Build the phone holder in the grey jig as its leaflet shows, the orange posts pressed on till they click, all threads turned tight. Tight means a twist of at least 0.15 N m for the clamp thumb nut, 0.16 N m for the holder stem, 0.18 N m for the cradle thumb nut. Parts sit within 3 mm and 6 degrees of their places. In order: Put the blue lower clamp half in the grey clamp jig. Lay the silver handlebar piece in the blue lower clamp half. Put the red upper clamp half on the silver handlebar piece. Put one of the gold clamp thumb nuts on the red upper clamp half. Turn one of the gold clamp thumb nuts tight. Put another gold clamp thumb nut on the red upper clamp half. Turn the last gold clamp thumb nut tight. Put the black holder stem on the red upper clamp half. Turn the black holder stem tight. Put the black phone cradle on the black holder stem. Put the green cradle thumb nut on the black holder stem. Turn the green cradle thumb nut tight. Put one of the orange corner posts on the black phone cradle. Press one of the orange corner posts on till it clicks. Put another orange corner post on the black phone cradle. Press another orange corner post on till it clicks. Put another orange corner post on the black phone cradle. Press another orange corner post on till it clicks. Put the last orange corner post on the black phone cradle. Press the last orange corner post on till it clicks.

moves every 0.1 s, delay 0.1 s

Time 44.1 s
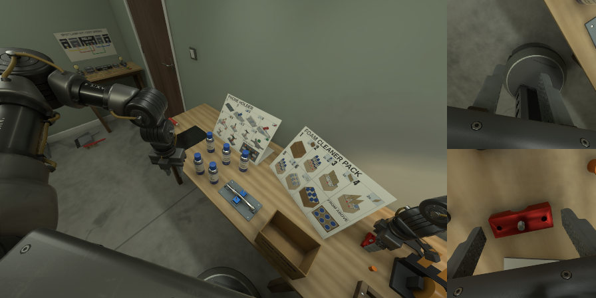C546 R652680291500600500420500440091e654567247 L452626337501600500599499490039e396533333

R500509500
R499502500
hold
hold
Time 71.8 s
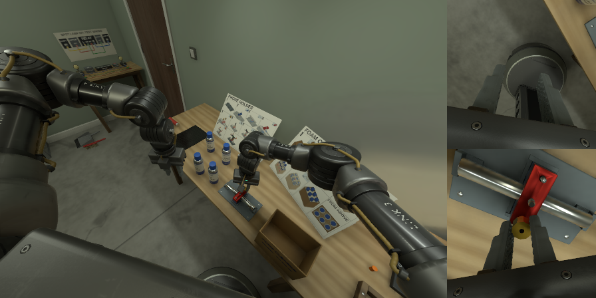C546 R525668344501600500401501516021e569578310 L452625337501600500599499490039e396533332

hold
hold
hold
R500500500500499500500
R500500500500483500500
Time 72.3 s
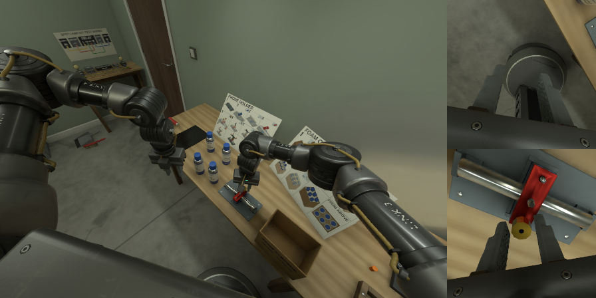C546 R525668344501600500401501516031e570578310 L452625337501600500599499490039e396533332

R500500500500460500500
R500499500500447500500
R500499500500444500500e497484504
R500500499499443500500
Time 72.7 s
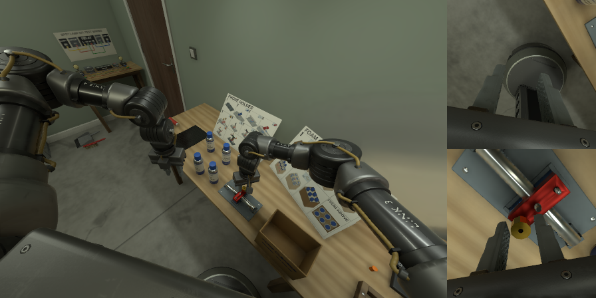C546 R525668344501600500409501458031e569573311 L452625337501600500599499490039e396533332

R500500500499443500500
R500500500500444500500
R500500500500444500500e495484502
R500499500500443500500
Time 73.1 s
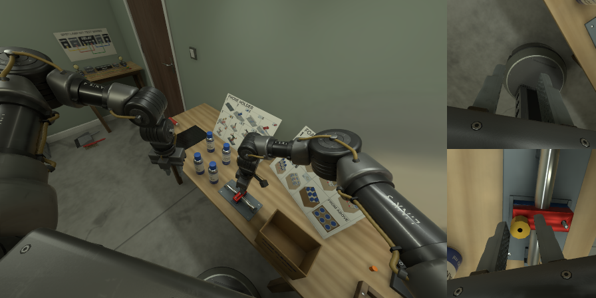C546 R525668344501600500471500404031e567567312 L452625337501600500599499490039e396533332

R500499500500444500500
R500500499500443500500e496491501
R500500499500444500500e498496501
R501500500500445500500e501500500
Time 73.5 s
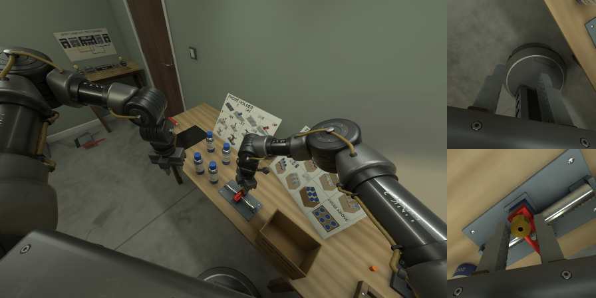C546 R525668343500600500553500415031e565563313 L452625337501600500599499490039e396533332

R500500500500443500500e500499500
R500499500500444500500e499500501
R500499500500443500500e500502501
R500500500500443500500e501502500
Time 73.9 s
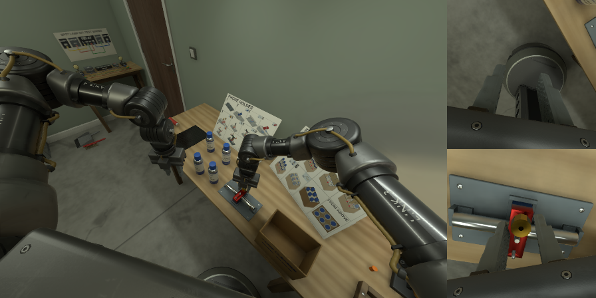C546 R525668343500600500599500483031e565563313 L452625337501600500599499490039e396533332

R501500500500443500500e500501501
R501500500500443500500e500501501
R500500500500445500500e500499500
R500500500500444500500e500500500
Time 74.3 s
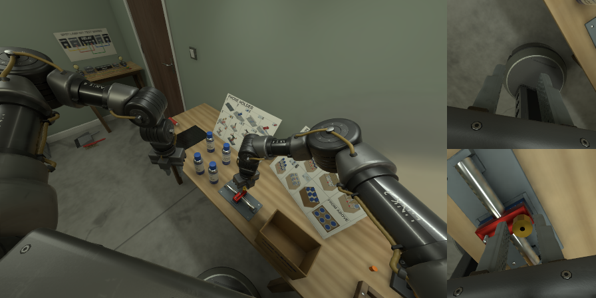C546 R525668343500600500578500563031e565563313 L452625337501600500599499490039e396533332

R500500500500443500500e500500500
R500500500500444500500e500500500
R500500500500444500500e500500500
R500499500500443500500e498497501
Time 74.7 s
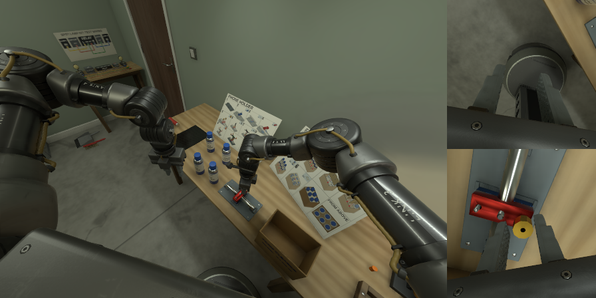C546 R525668344500600500504500600031e565563313 L452625337501600500599499490039e396533332

R500499500500445500500
R500500500500460500500
R500500499500483500500
hold
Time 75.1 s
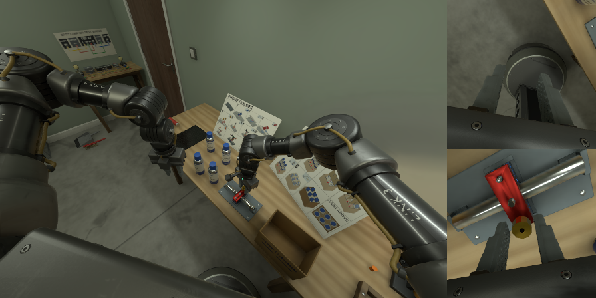C546 R525668344500600500441500581031e563560313 L452625337501600500599499490039e396533332

hold
R500500500500501500469
R500500500
hold
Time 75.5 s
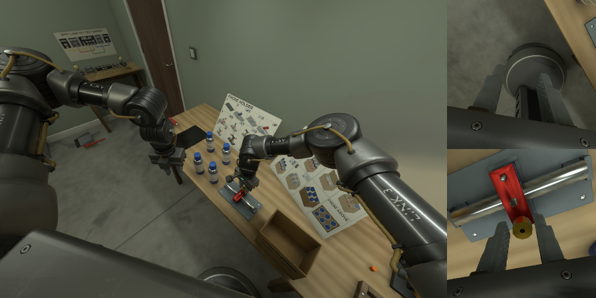C546 R525668344500600501441500581021e563560313 L452625337501600500599499490039e396533332

hold
hold
R500500500500516500500
R500500500500539500500
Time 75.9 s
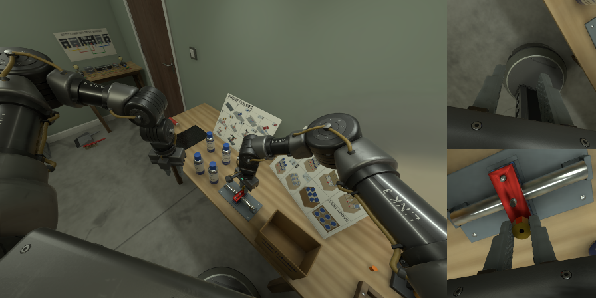C546 R525668344500600500449500586021e564560313 L452625337501600500599499490039e396533332

R500500500500552500500
R500500499500556500500
R500500499500556500500
R500500499500556500500
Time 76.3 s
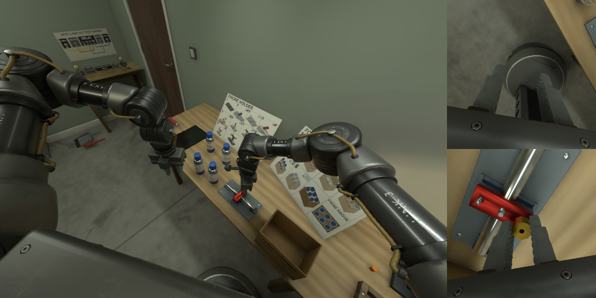C546 R525668344501600500528499596021e567567312 L452625336501600500599499490039e396533332

R500500499500556500500
R500500498500556501500
R500501498500555501500
R499501498500556500500
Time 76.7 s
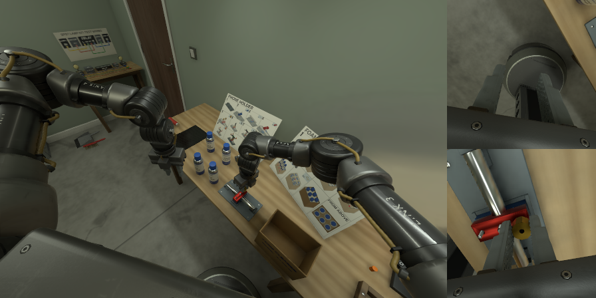C546 R525668344500600501590500544021e569573311 L452625337501600500599499490039e396533332

R499501498500557500500e500510498
R499501498500556500500e501505498
R499501498500556501500e500503500
R499501498500555501500e499500501
